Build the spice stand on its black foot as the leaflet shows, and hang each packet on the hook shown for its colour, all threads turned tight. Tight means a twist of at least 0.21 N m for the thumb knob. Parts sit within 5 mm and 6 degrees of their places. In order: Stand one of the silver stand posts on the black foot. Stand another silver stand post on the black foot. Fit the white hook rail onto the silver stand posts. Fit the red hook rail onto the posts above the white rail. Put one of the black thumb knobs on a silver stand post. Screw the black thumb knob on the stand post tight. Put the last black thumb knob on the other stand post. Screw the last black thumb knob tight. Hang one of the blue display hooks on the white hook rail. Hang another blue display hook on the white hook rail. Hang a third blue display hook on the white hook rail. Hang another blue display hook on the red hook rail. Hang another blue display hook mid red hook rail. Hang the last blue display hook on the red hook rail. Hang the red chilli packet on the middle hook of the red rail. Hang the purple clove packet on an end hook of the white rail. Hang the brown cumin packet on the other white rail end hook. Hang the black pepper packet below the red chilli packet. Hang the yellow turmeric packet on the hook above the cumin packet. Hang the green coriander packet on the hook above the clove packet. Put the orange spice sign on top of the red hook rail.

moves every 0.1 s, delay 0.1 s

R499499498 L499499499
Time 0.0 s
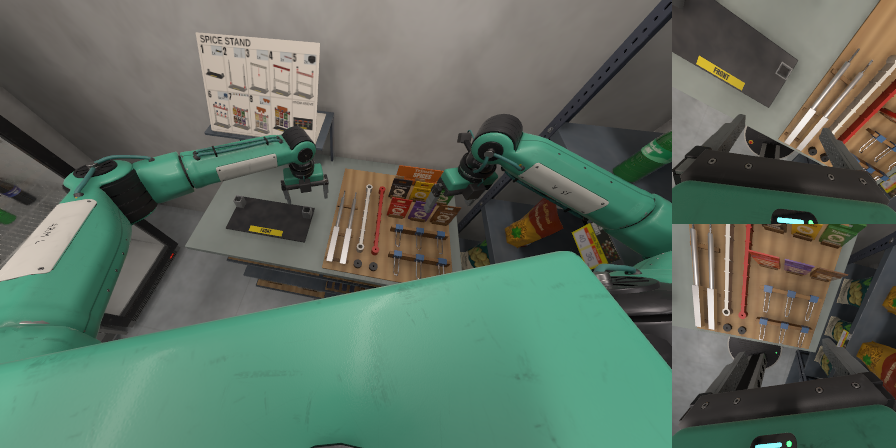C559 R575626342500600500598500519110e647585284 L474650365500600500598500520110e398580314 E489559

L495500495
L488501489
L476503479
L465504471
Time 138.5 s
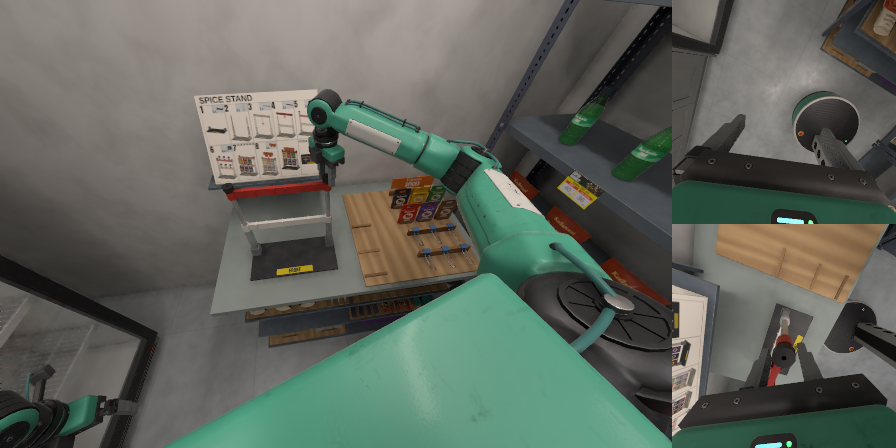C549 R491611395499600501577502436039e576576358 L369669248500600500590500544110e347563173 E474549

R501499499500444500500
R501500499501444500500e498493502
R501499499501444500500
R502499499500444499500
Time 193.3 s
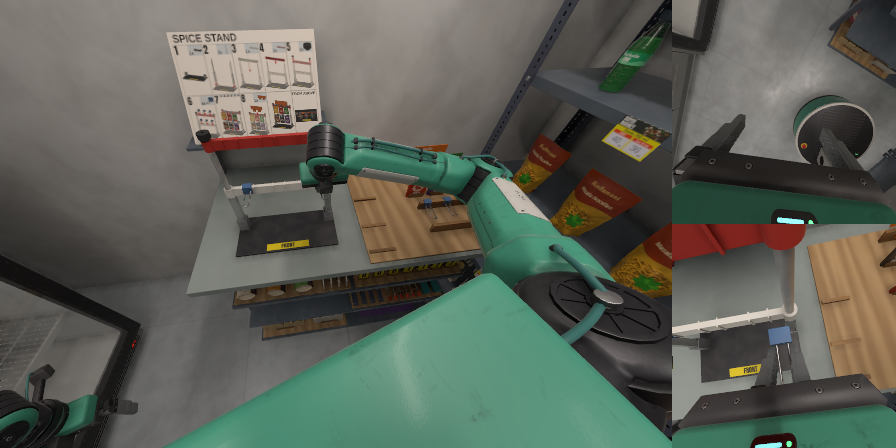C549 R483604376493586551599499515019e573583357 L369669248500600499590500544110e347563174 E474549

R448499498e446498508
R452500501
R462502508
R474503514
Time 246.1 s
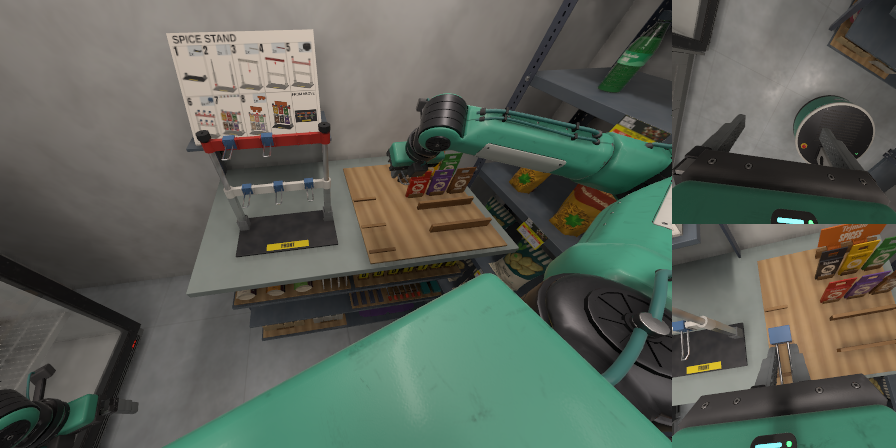C549 R535589376493585551599500515019e630556327 L368669249500600499590500544110e347563174 E474549

R452477482
R452477484499500500500e452487542
R451477487
R450476493
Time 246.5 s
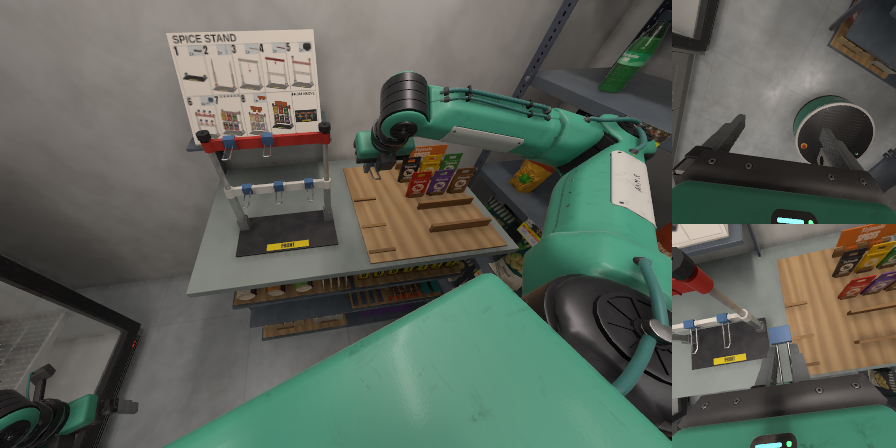C549 R517581370493586551599500515019e615553341 L368669249500600499590500544110e347563174 E474549

R450477501
R451477510
R452479517
R456481521e454487515
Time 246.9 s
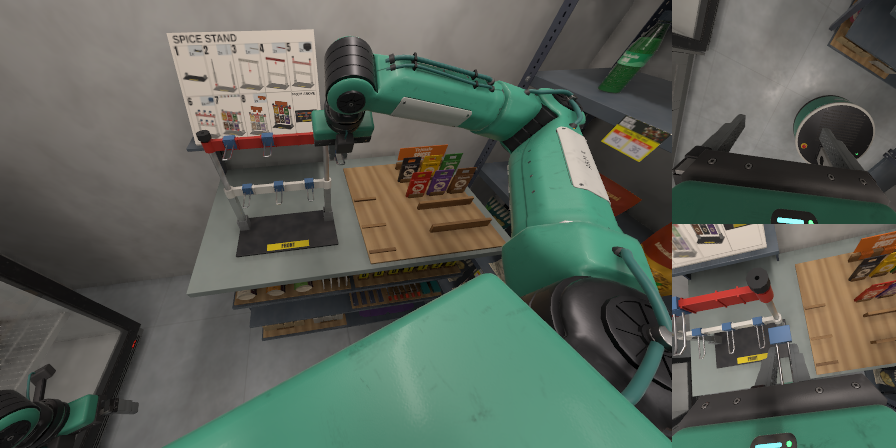C549 R496571371493586550599500514019e593548354 L369669249500600499590500544110e347563174 E474549

R461485523e461487510
R470491523e469493507
R479497522500500501500
R487502521
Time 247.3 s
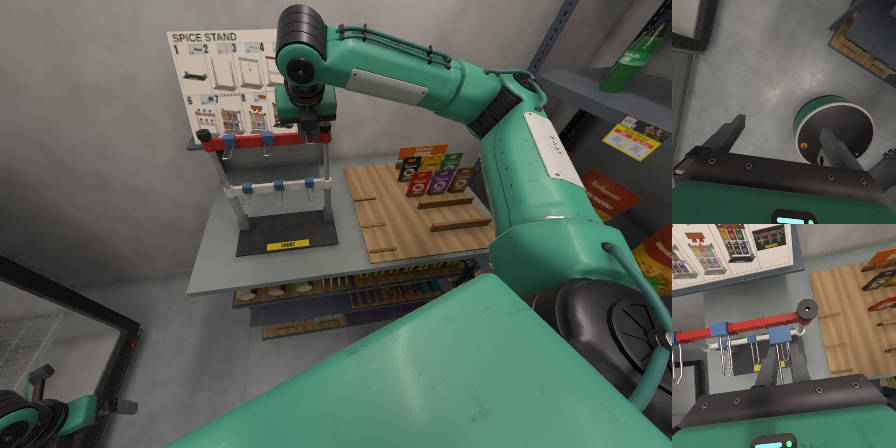C549 R480566382493586550599500514019e574543359 L369669248500600500590500544110e347563174 E474549

R493505518
R497503510
hold
hold
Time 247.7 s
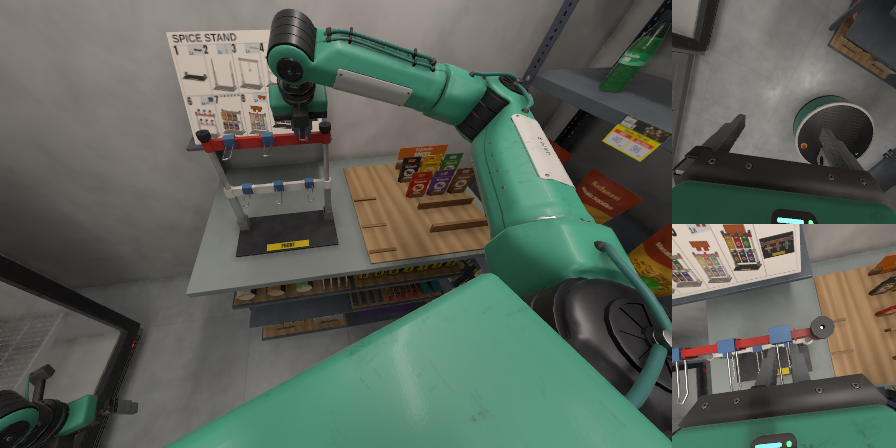C549 R477568386493586550599500514019e572544360 L369669248500600500590500544110e347563174 E474549

hold
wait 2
R502499500
R503499500
R503499500
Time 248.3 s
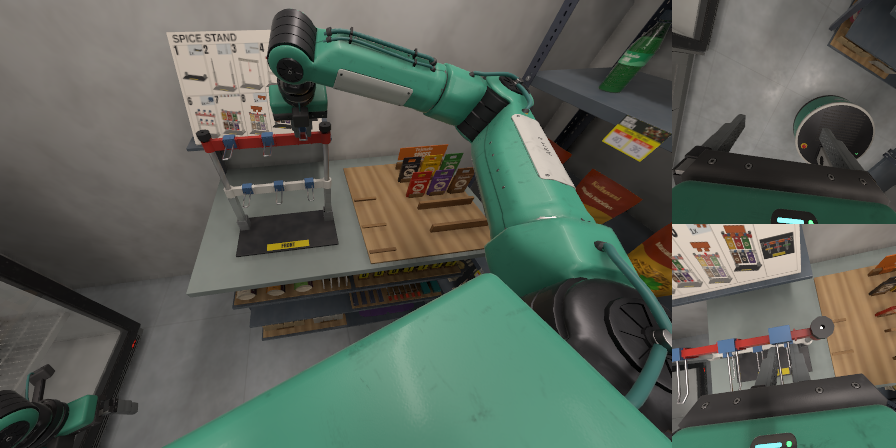C549 R477568387493586550599500514019e572544360 L369669248500600500590500544110e347563174 E474549

hold
hold
hold
R502502500
R502504500500499499500
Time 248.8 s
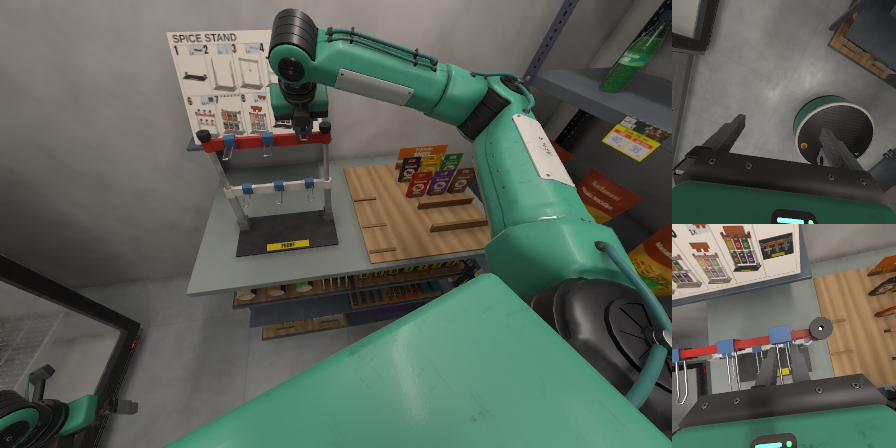C549 R478568387493586550599500514019e572544360 L369669248500600500590500544110e347563174 E474549

R502505500
R502505500
R502505500
R501505499
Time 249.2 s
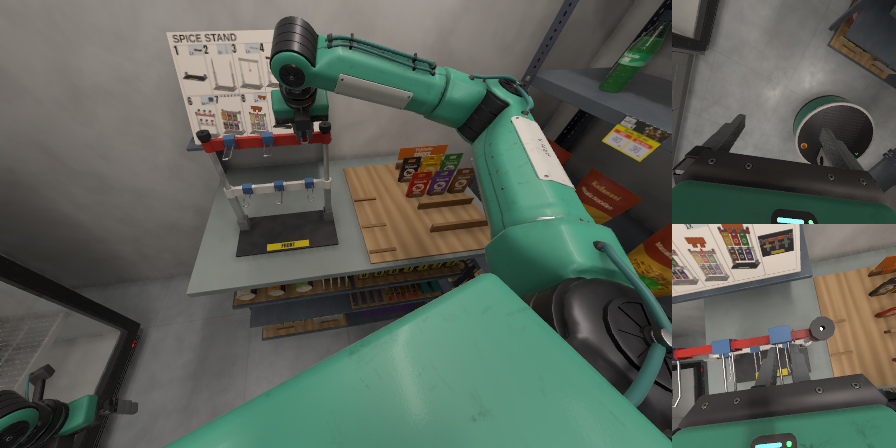C549 R478570387493586550599499515019e573545360 L369669248500600500590500544110e347563174 E474549

R501505499
R501505499
R502505500
R502505499
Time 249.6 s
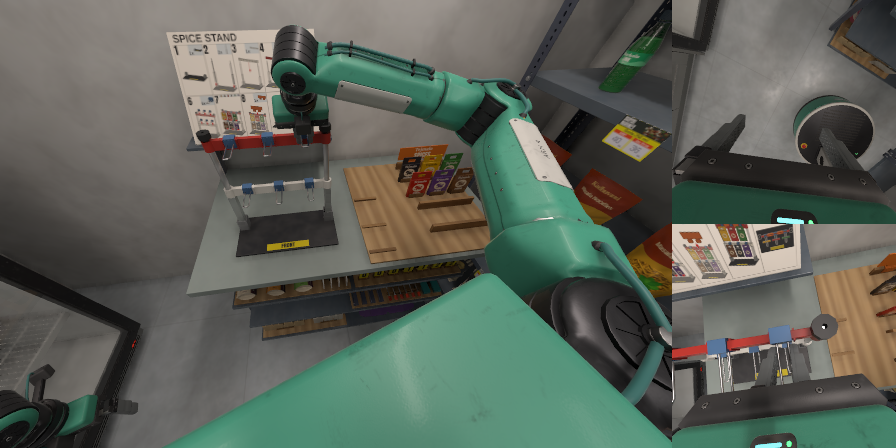C549 R478572387493587550599499515019e573546360 L369669248500600500590500544110e347563174 E474549

R501505499
R501505499
R501505499
R502505499
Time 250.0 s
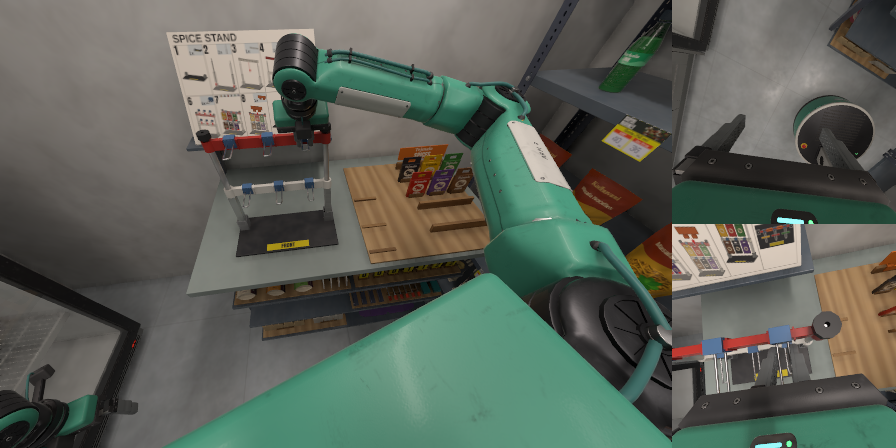C549 R478575387493586550599499515019e573548360 L369669248500600500590500544110e347563174 E474549

hold
hold
R502502500
hold
R502499500500500500500
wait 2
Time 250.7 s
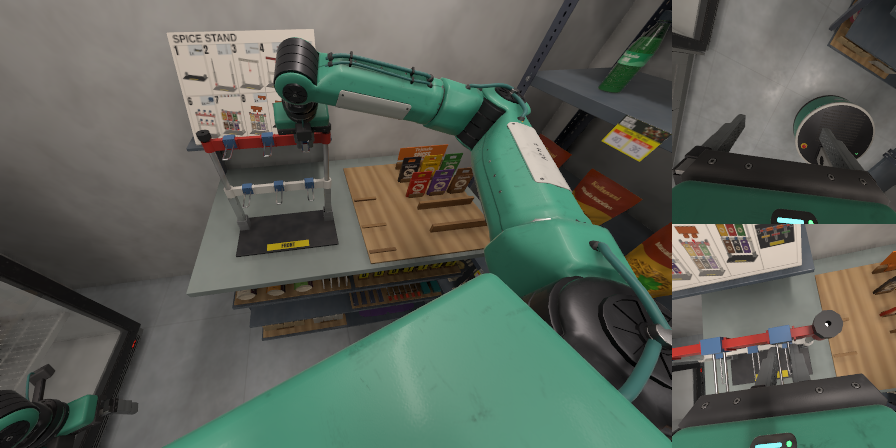C549 R478575387492586551599500515019e573548360 L369669248500600500590500544110e347563174 E474549

R501499499
hold
R501499499500500500515
hold
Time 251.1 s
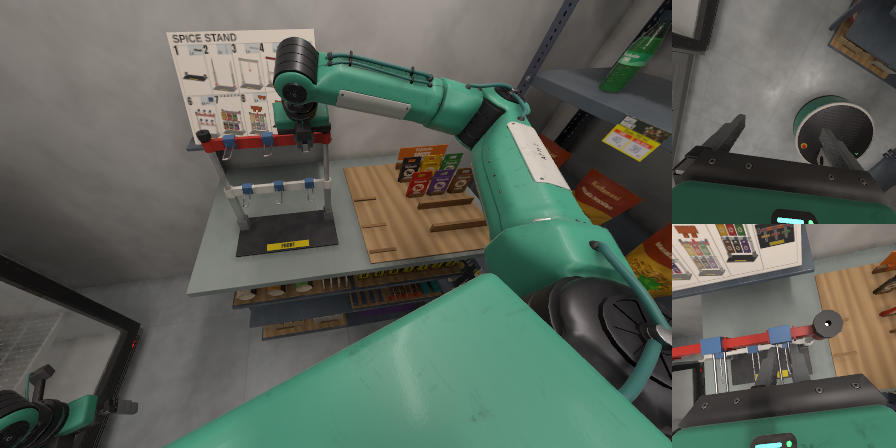C549 R478575387493586550599500515019e573548360 L369669248500600500590500544110e347563174 E474549

hold
hold
R502498498
R503492494
R506485489500500500540
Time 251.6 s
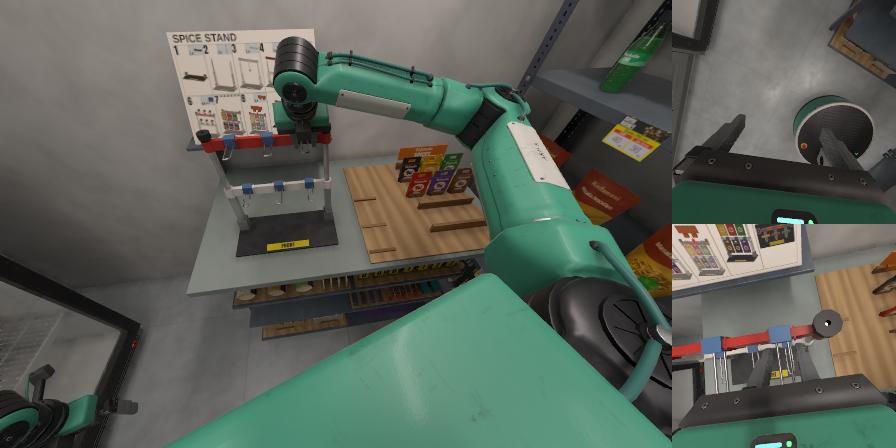C549 R478575387493586550599499515034e573548360 L369669248500600500590500544110e347563174 E474549

R514476483500500500540
R526475480501500500535
R541485483502500500500
R552498489502500500500
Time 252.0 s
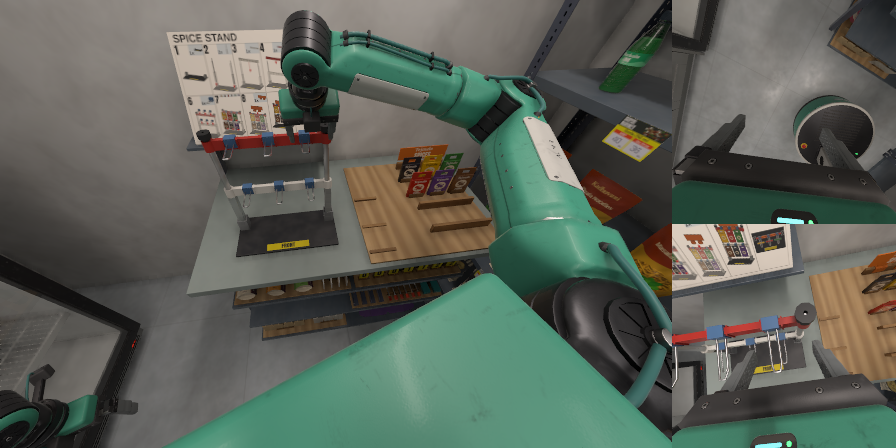C549 R488566379493585552599499516081e582545358 L369669248500600500590500544110e347563174 E474549

R556508495503500501500e554507480
R555513499503500501500
R552518505503500500500
R548523512503501500500
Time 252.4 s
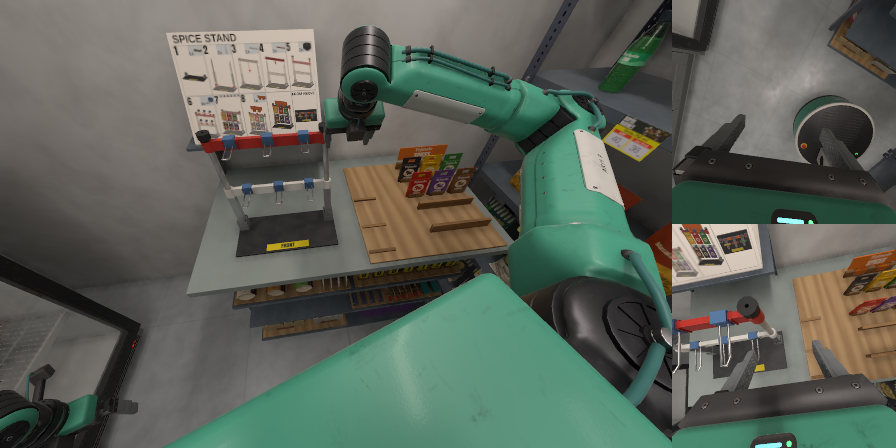C549 R509571379492583555599499516081e604549348 L368669249500600500590500544110e347563174 E474549

R544527517503500500500
R542529520503500500500
R542529521503500501500
R541529521503500501500
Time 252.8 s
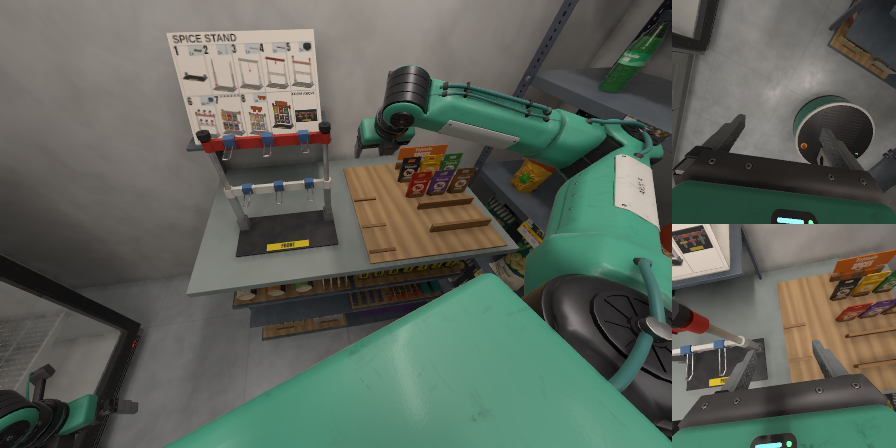C549 R527583388491580559599499515081e622556335 L368669249500600500590500544110e347563174 E474549

R541529521503500501500
R541529521503500500500
R541530521503500500500
R541529521503501501500
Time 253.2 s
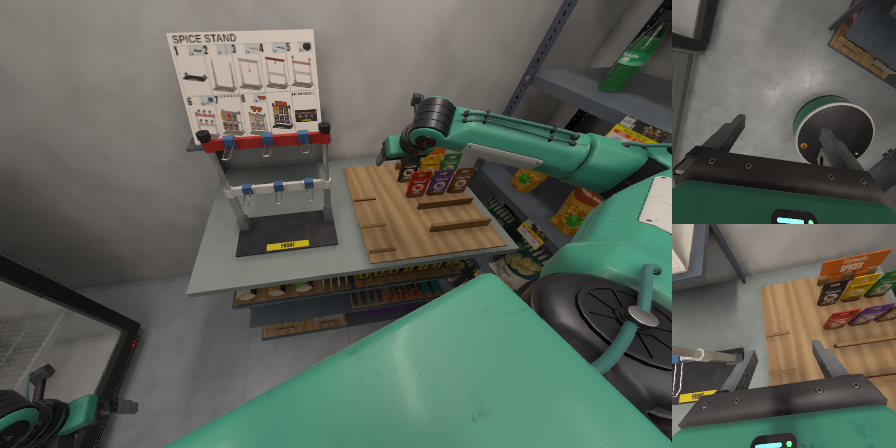C549 R544596397491578562599499516081e633558323 L368669249500600500590500544110e347563174 E474549

R541529521503501501500
R541529521504500501500
R541529521504500500500
R541529521503500500500
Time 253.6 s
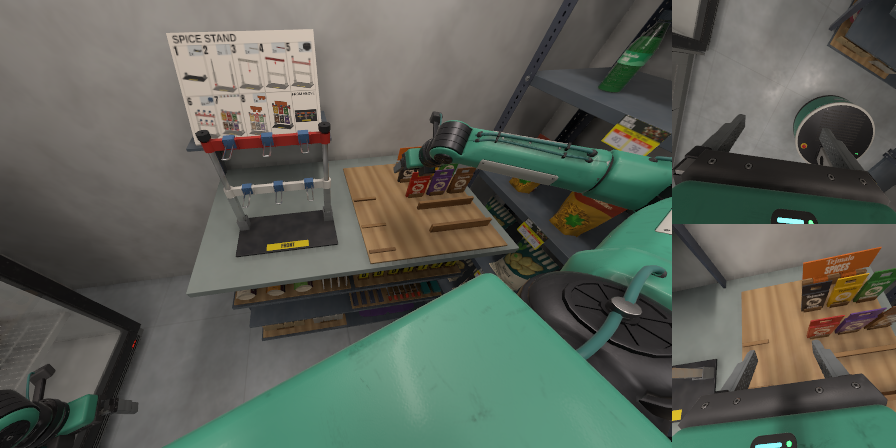C549 R559607405490575566599499515081e638558315 L368669249500600500590500544110e347563174 E474549

R541529521503500501500
R540529521503500501500
R534531520503500500500
R525530518
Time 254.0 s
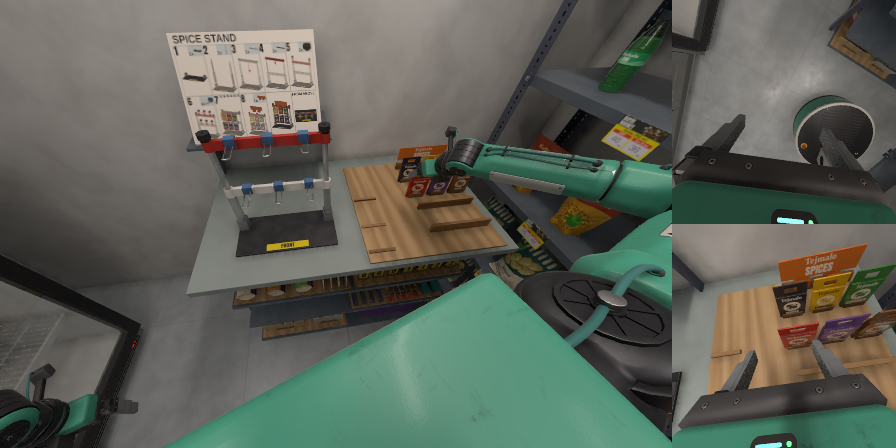C549 R577622416490572569599499516081e641558309 L368669249500600500590500544110e346563174 E474549

R514525513502500500500
R505517507
R500507502
hold
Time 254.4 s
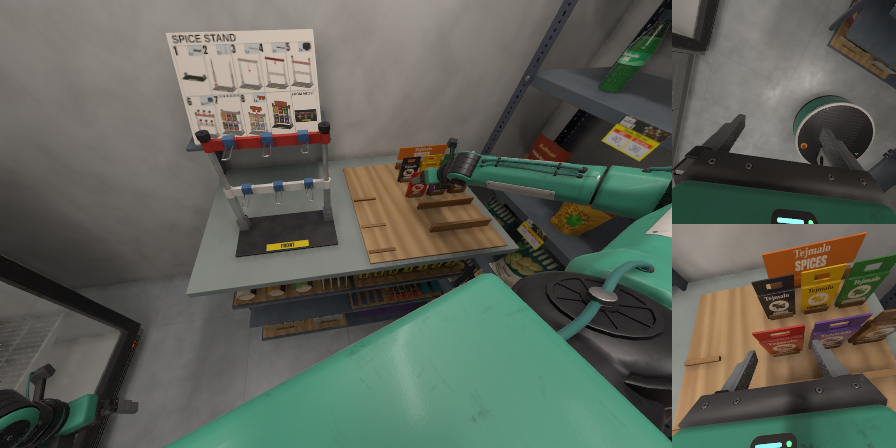C549 R581630420490571570599499516081e640559311 L368669249500600499590500544110e346563174 E474549

hold
R500499499
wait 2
R499499499
hold
R499498499
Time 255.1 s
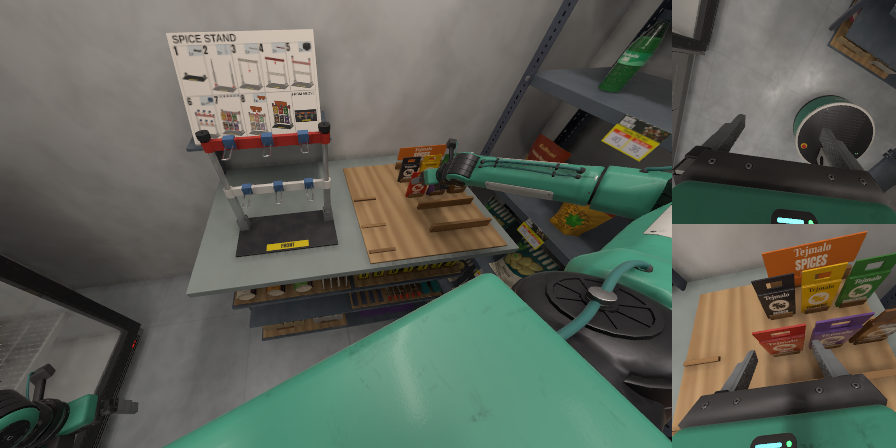C549 R580630420490571570599498516081e640559312 L368669249500600499590500544110e346563174 E474549

hold
hold
R499503505501501501500
R498508511
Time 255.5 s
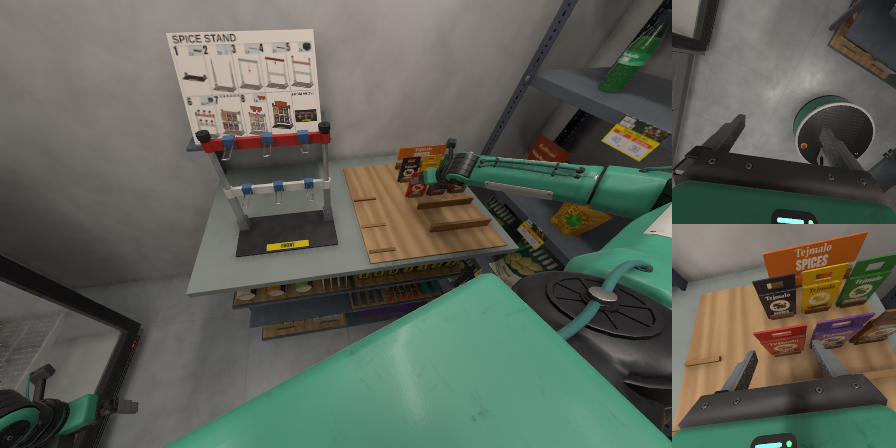C549 R580630420490571570599499516081e640559312 L368669249500600500590500544110e347563174 E474549

R497511513501500501500
R498510512
R499509510
R499508508e493503512
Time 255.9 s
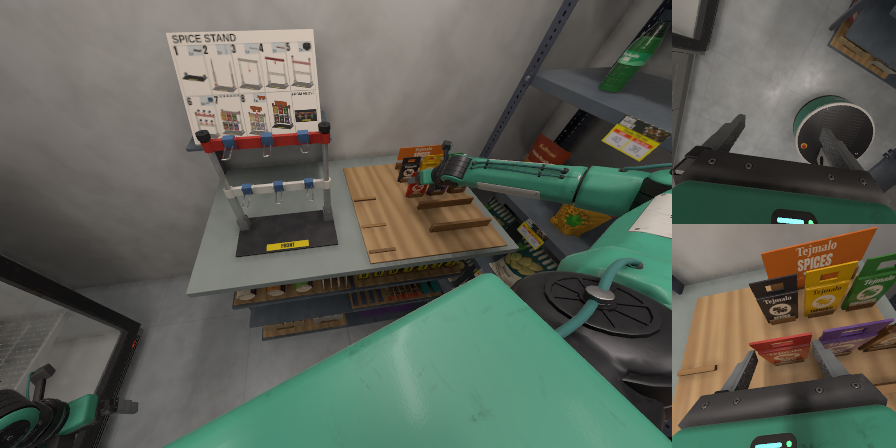C549 R579634425489570571599500515081e638562316 L368669249500600499590500544110e347563174 E474549

R499505504e495500508
hold
hold
hold
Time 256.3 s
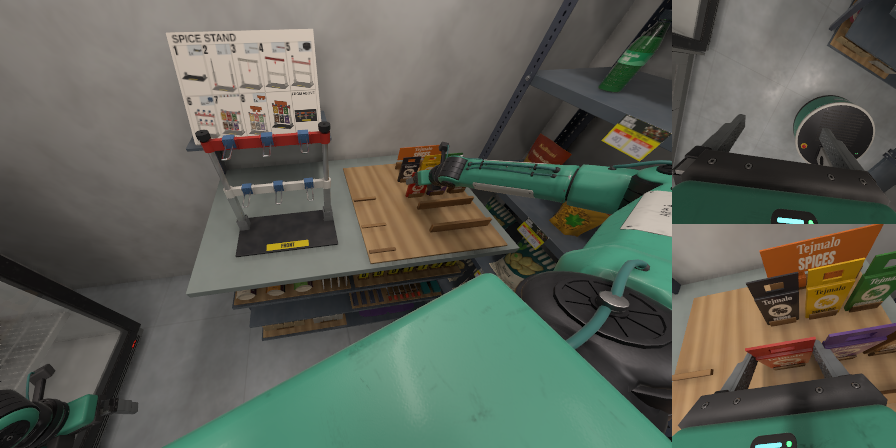C549 R579636427489570571599500515081e636562318 L368669249500600499590500544110e347563174 E474549

R501498499500500500497
hold
R500499500500501500497
hold
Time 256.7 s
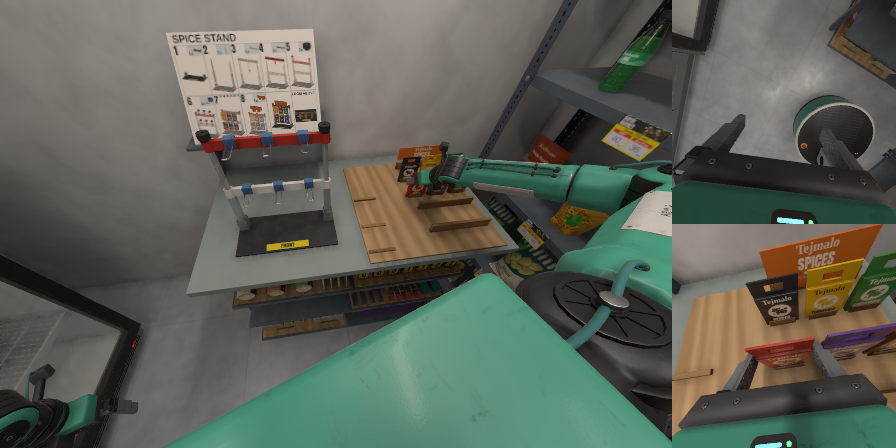C549 R579636427489570571599500515076e636562318 L368669249500600499590500544110e347563174 E474549

R500499499501500500497
hold
R500499499500500500497
R500499499
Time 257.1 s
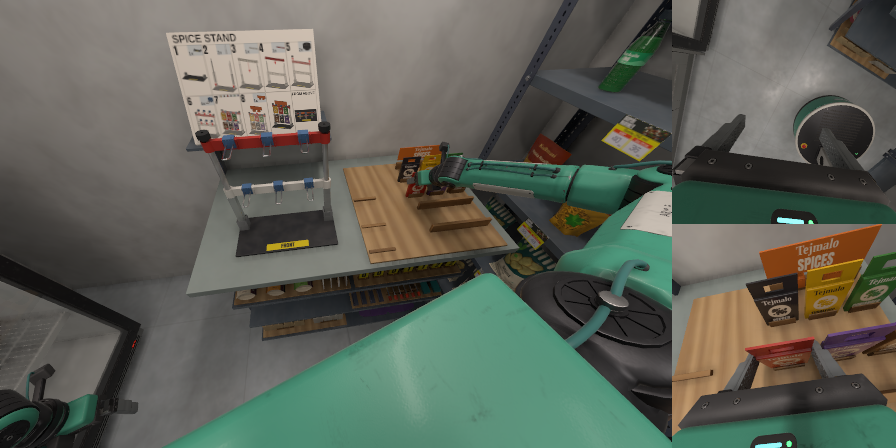C549 R579636427490569571599499515075e636562318 L368669249500600499590500544110e347563174 E474549

hold
R500499499500500500497
hold
R500495499
R500487499
R501478497
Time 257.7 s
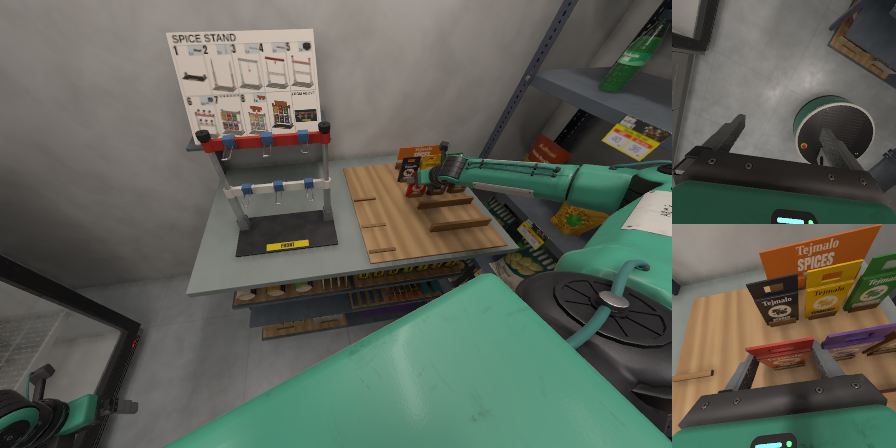C549 R579635427490570571599499515075e636562318 L368669249500600499590500544110e347563174 E474549

R501472493
R498467486
R492463478
R481466471
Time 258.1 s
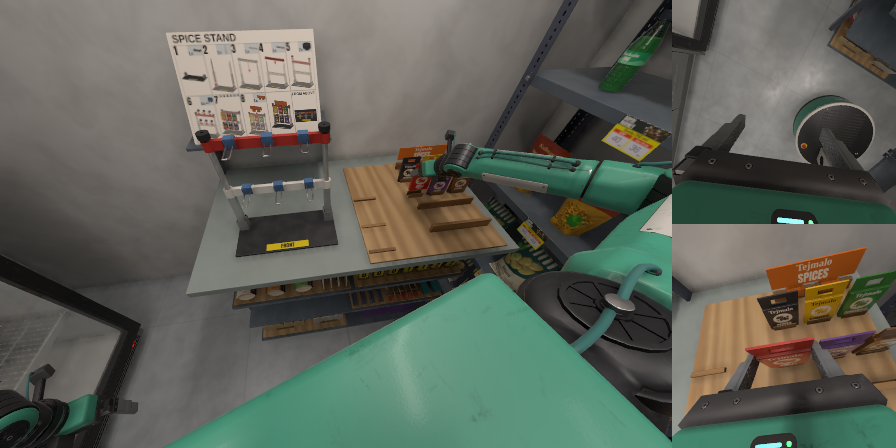C549 R578621422490570571599499514075e640559312 L368669249500600499590500544110e346563174 E474549

R469476466
R460483465500499500500
R458485465
R458485464
